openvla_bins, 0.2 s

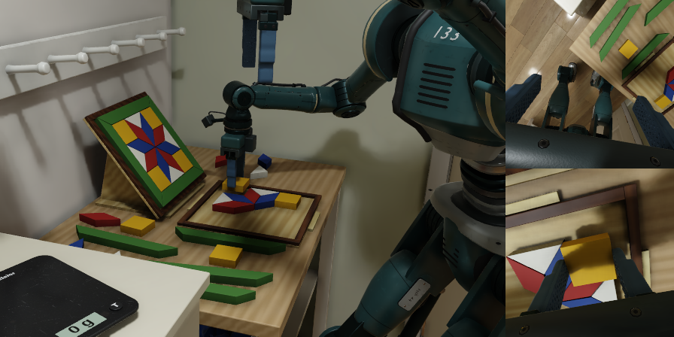R -42 24 1417, -4 94 34, 28 -32 90, 53. L 6 -153 859, -4 94 35, -20 -35 92, 110. Base. Camera 567, 4 -94 -35

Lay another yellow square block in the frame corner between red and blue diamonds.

128 133 130 128 128 128 116 128 128 128 128 128 128 255 128 128 128
